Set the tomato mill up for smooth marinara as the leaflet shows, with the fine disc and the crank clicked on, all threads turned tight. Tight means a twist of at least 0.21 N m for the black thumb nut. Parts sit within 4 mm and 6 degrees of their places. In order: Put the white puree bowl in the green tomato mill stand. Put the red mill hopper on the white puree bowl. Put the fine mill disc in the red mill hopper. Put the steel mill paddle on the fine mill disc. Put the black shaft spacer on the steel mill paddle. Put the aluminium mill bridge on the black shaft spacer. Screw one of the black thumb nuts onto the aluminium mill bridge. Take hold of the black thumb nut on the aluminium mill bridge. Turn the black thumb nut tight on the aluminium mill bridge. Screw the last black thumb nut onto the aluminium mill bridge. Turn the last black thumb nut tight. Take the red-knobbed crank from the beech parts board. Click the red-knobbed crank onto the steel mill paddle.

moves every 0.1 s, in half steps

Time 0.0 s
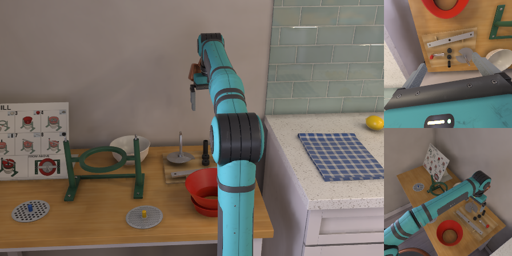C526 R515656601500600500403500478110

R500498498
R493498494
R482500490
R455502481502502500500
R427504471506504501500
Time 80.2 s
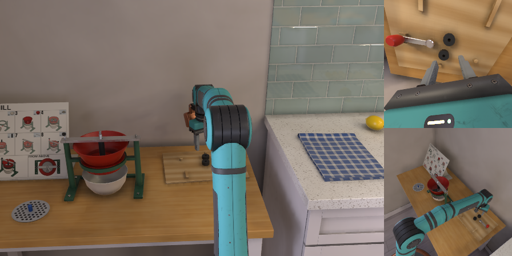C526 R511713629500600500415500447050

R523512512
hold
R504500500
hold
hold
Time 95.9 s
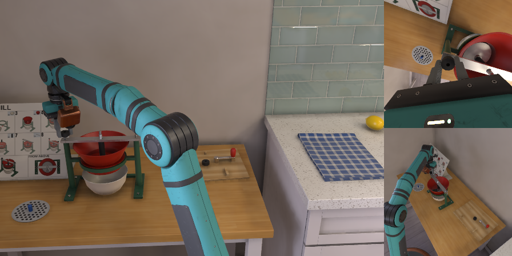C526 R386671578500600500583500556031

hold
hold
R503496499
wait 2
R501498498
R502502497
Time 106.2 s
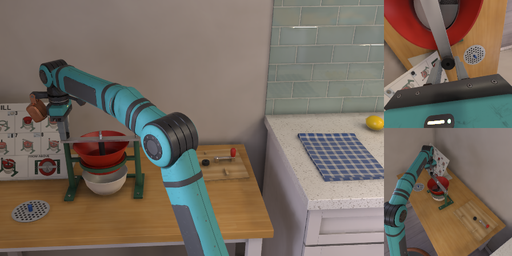C526 R386673578500600499490499400031

R502496498502648502500
R502496499503650501500
R502496499503650501500
R502496499502650499500
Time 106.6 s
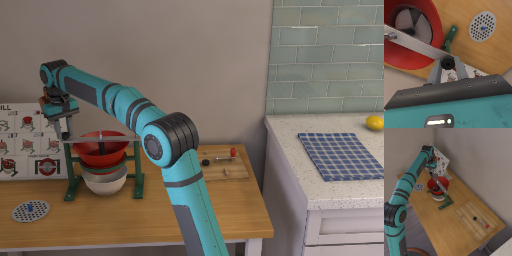C526 R386673578500600500420500440031

R501496498501650498500
R503496499503650499500
R502496498502650498500
R502496498502650500500
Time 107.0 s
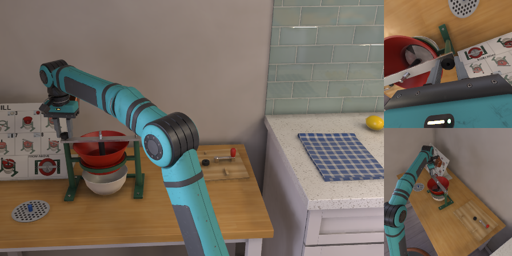C526 R386673578500600500402500520031

R502496500500650500500
R502496499500650500500
R502496499500650500500
R501496499500648500500
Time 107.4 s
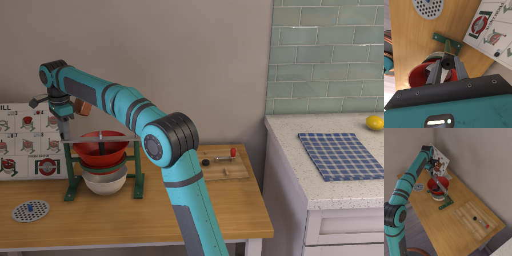C526 R386673578500600501449500586031

R503496499500648500500
R503496499499650502500
R502496498500634502500
R502496498500558502500
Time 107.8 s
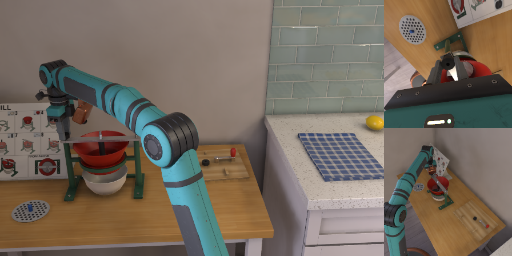C526 R386673578500600500528500596031

R502496499500466500510
R502496499500394500509
R502496499500360500500
R502498498500352500500
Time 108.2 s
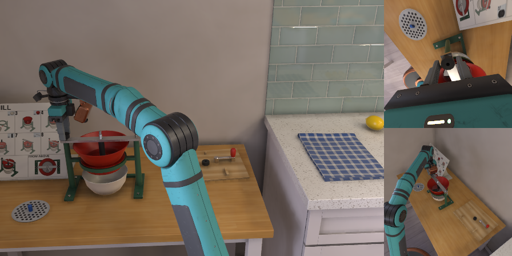C526 R386673578500600500496500600040

R502498498500350500500
R503498497500350500500
R504496497500350500500
R504496498500350500500
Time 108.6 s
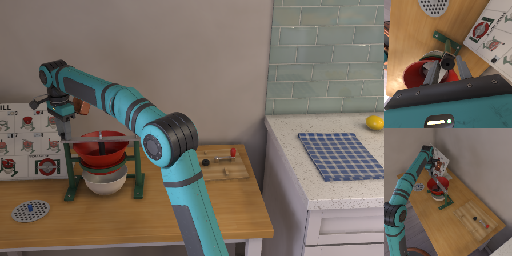C526 R386673578500600500423500564040

R503496497500352500500
R502496499500352500500
R502498499500352500500
R502496500500350500500
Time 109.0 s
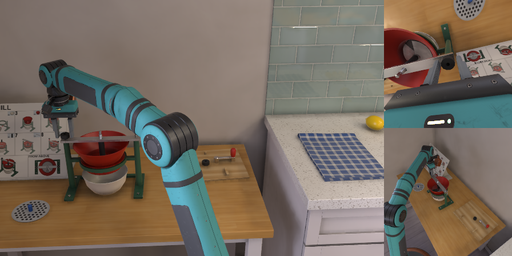C526 R386673578501600500401501486040

R502498498500350500500
R503496499500350500500
R504496498500350500500
R504496499500350500500
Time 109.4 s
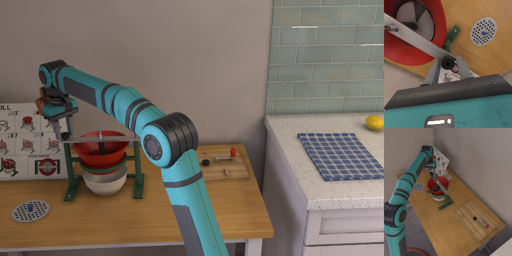C526 R386673578501600501444501417040

R503496498500350500500
R502498499500352500500
R502498498498352500500
R502498498498350500500
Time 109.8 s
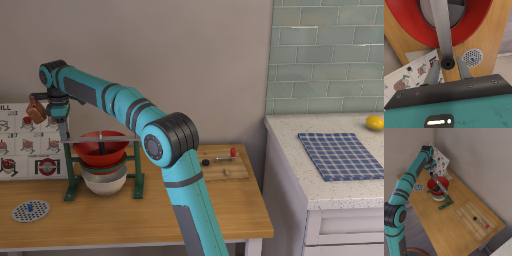C526 R386673578500600501524501403040

R502496499498350500500
R503496499500350500500
R503496500500352500500
R502496499500350500500
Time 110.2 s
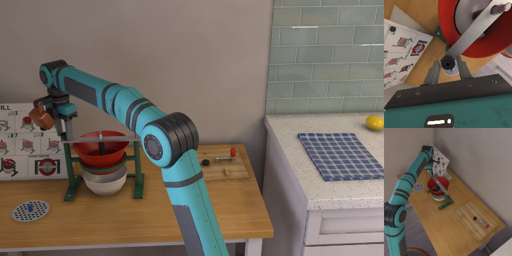C526 R386673578500600500583500444040

R502496499499350498500
R501498498499350498500
R502498498500358498500
R502498498500398500500
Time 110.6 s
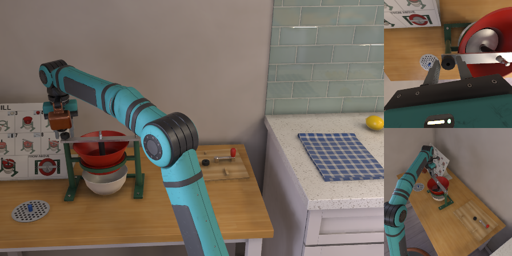C526 R386673578500600500594500534040

R503496499502442501500
hold
hold
R504496498500500500500
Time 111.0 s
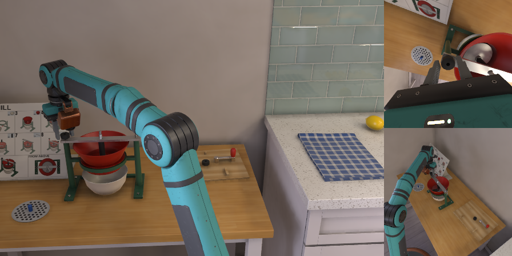C526 R386673578500600501583500556040

hold
R504496498500526500485
R501496498500570500500
R501498498500612500500
R503498499500638500500
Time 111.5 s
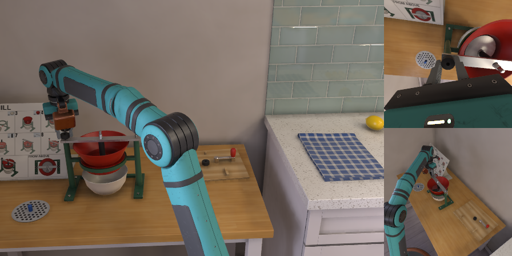C526 R386673578500600501595499531031

R503498499499648502500
R502498498500650502492
R502498498500650502500
R502498499501650502500
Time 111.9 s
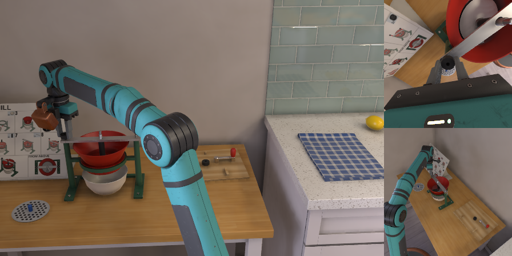C526 R386673578501600500587500451031

R502498499501650502500
R501498499501650501500
R503498500502650501500
R503498499502650501500
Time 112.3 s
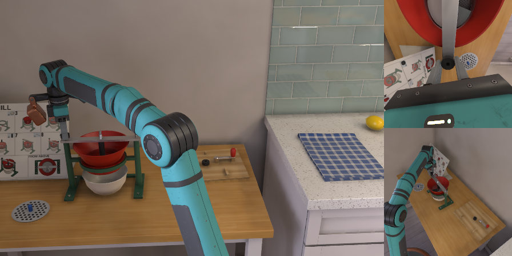C526 R386673578500600500532500405031

R502498498502648500500
R502498498502648500500
R502498500502648500500
R502498499503650501500
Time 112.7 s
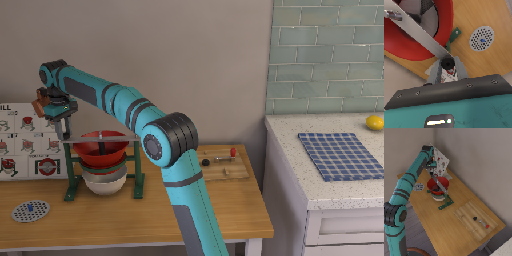C526 R386673578500600499442500418031

R502498499503650500500
R501498499503650500500
R503498499501650498500
R503498499500650500500
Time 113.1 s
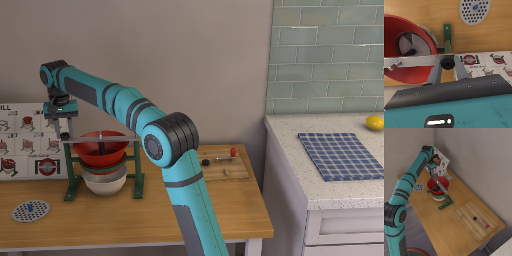C526 R386673578500600500402500478031

R502498498500650500500
R502496498500650500500
R501496497500650500500
R502496499500650500500
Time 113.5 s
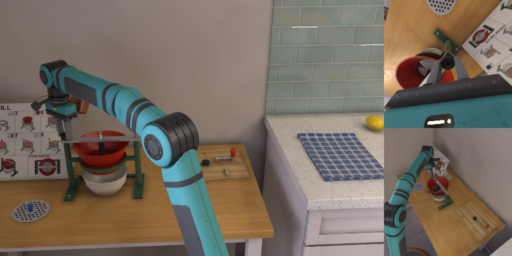C526 R386673578500600500425500566031

R502496499500650500500
R501496498500648500500
R503496499500648500500
R502496498500648500500
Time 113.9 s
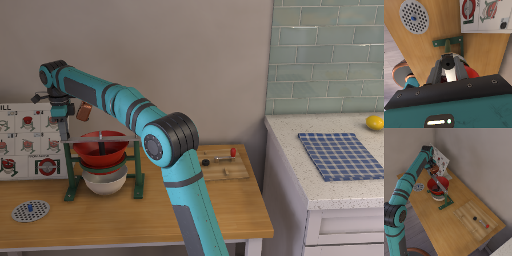C526 R386673578500600500498500600031

hold
R502496498500512500500
R502496499500426500510
R502496499500372500509
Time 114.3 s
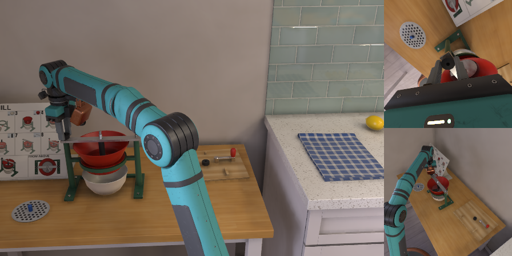C526 R386673578500600500525499597034

R502496500500354500500
R502498498500350500500
R502496498500350500500
R503496497500350500500
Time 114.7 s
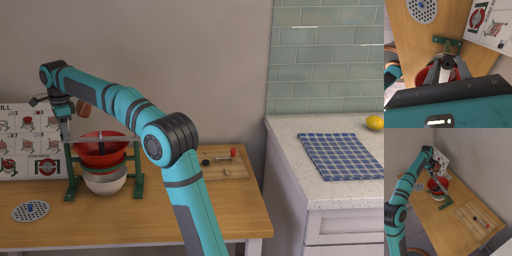C526 R386673578500600500446500584040

R504496498500352500500
R503498497500352500500
R502498499500352500500
R502498499500350500500
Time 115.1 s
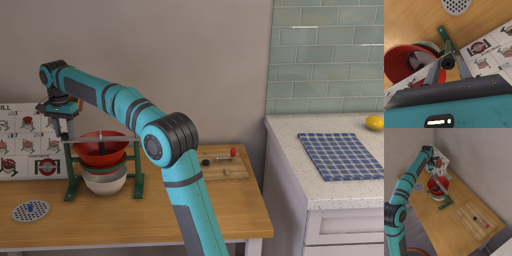C526 R386673578500600500401500517040

R502496500500350500500
R504496498500350500500
R502496499500350500500
R504496497500350500500
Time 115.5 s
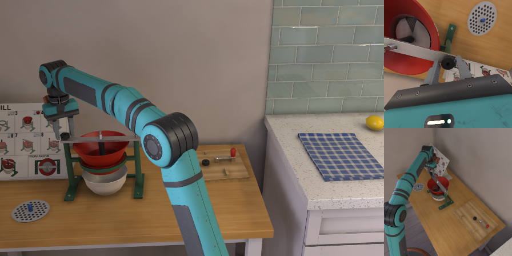C526 R386673578501600500421501438040

R501496498500350500500
R503496497500352500500
R502496499500352500500
R504498499500352500500
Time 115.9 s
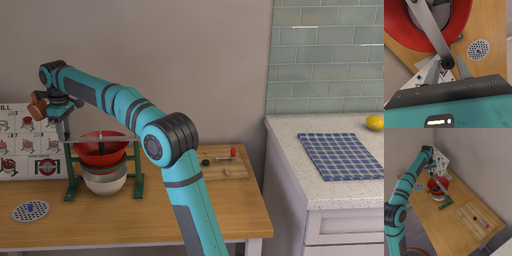C526 R386673578500600501493501400040

R502498500500350500500
R502498498498350500500
R503496499498350499500
R504496498498350499500
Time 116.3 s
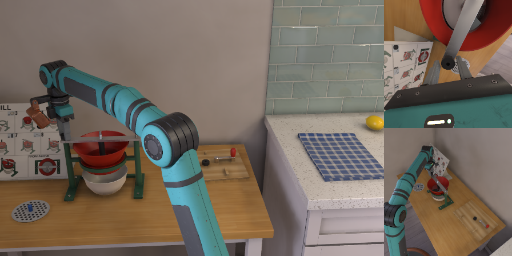C526 R386673578500600500569500428040

R503496497500350500500
R503496498500350500500
R502498499500352500500
R502498500500352498500
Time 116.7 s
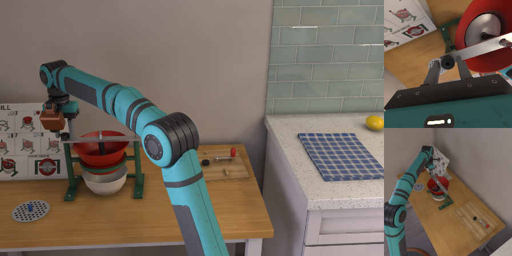C526 R386673578500600500600500503040

R502498498500376498500
R502496499500420500500
R501496498500462500500
R503496499
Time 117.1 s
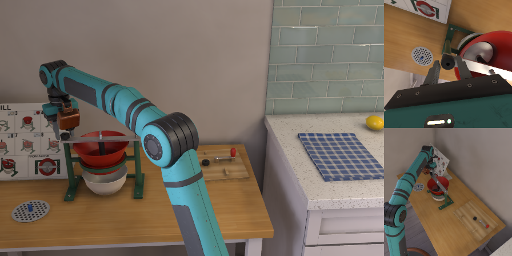C526 R386673578500600500583500555040

hold
hold
R502496497502548501485
R501496498502594501500
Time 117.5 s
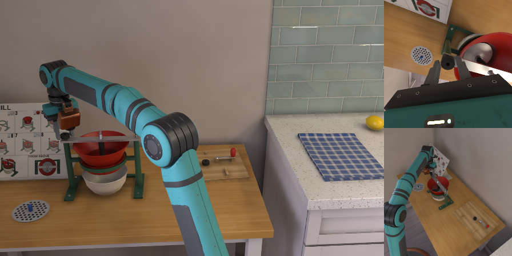C526 R386673578500600500585500553031

R501496498502634501500
R503496499500646500500
R502496498500648502493
R502496498500650502504
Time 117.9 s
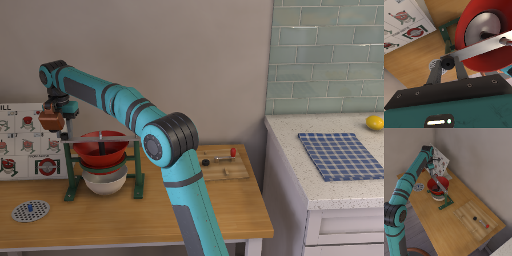C526 R386673578500600500598500480030

R502496498500650502500
R502496499501650502500
R502496499501648502500
R501496499501648501500
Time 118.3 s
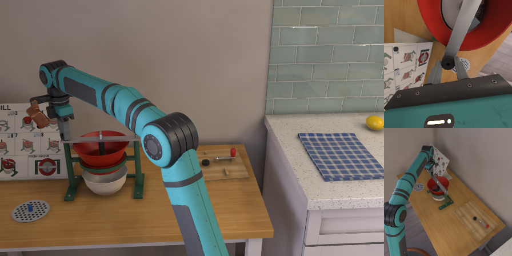C526 R386673578500600500559500419030

R501496498502650501500
R503496499502650501500
R502496498502650500500
R502496498502650500500
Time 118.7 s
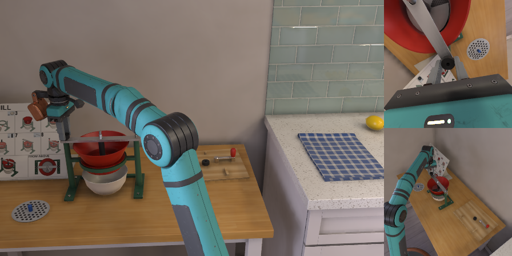C526 R386673578500600500470500405030

R502496499503650501500
R502496499503650501500
R501496499503650500500
R501496498503650500500
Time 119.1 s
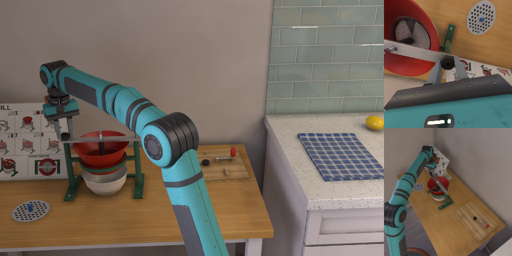C526 R386673578500600500409500458030

R503496499503650499500
R502496498502648500500
R502496498500648500500
R502496500500648500500
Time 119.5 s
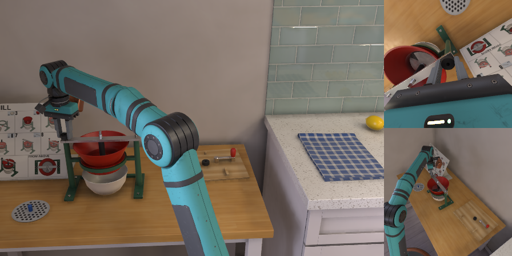C526 R386674578500600500408500539030

R502496499500650500500
R502496499500650500500
R501496499500650500500
R503496499502650501500
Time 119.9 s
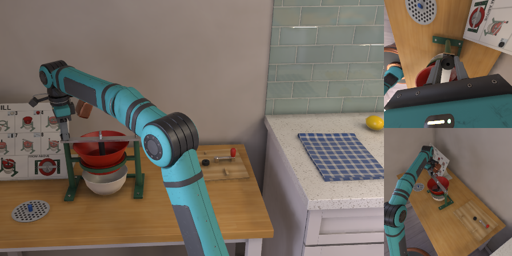C526 R386674578500600500467500595030

R503496499502650501500
R502496498502634500500
R502496498500556500500
R502496499500466500510
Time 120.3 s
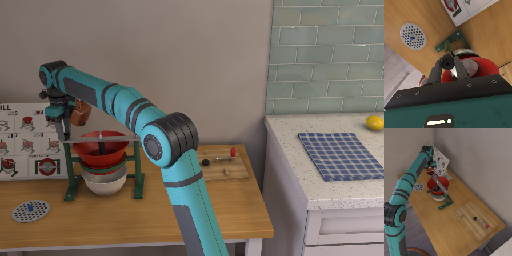C526 R386674578500600500539500592030

R502496499500394500500
R502496499500362500500
R504498497500352500500
R504498498500350500500
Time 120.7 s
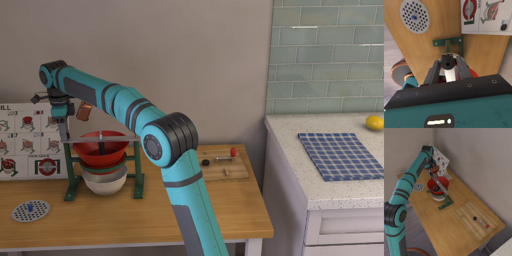C526 R386673578500600500486500599040

R502496499500350500500
R503496499500350500500
R501496498500350500500
R503498497501350502500
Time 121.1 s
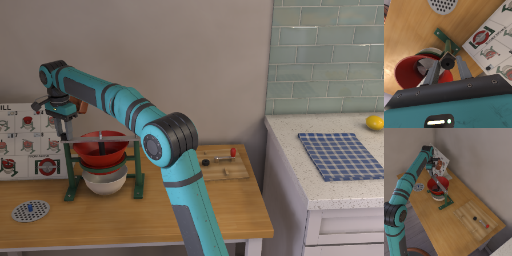C526 R386674578501600500417500555040

R504496498501352502500
R504496499500352500500
R502496498500352500500
R502498498500350500500
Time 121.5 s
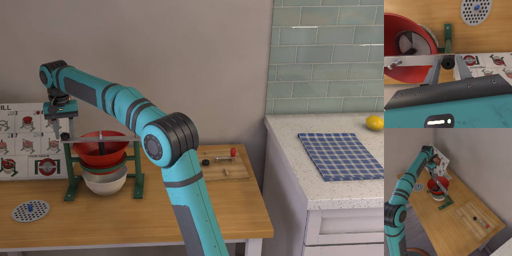C526 R386673578500600500406500466040

R503498499500350500500
R504496498500350500500
R501496499500350500500
R502496499500350500500
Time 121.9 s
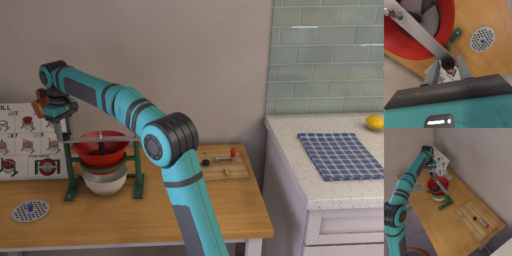C526 R386674578500600500463501407040

R502496499500350500500
R504498499500352500500
R502498498500352500500
R502498499500352500500
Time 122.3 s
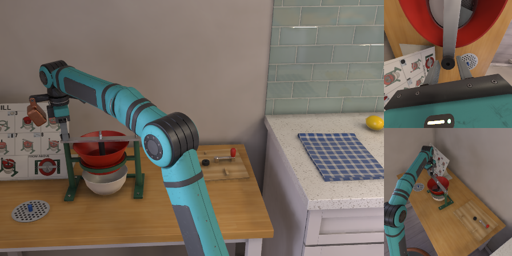C526 R386674578500600501544501410040

R503496499500350500500
R504496498500358497500
R503496497499396498500
R501498497499442498500
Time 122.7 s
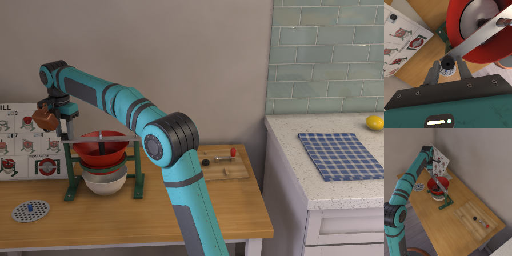C526 R386673578500600501594500467040

hold
R502496499
hold
hold
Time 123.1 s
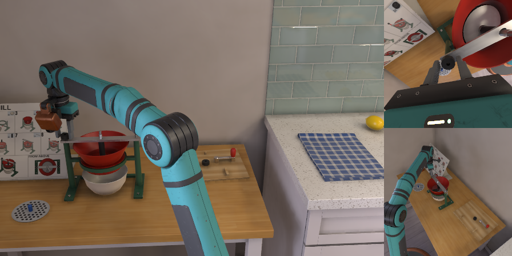C526 R386673578500600500597500476040

R504498499500546502485
R501498498500594502500
R501498498501632502500
R501498497500646500500
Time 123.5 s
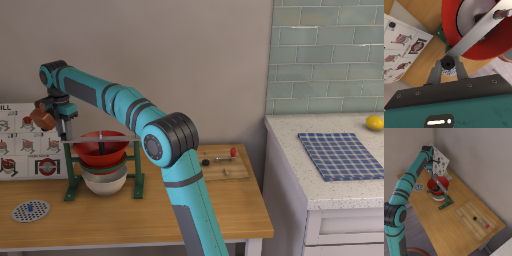C526 R386673578500600500581500442030

R502498499501648502493
R501498499501650501504
R501498498502650501500
R503498499502650501500
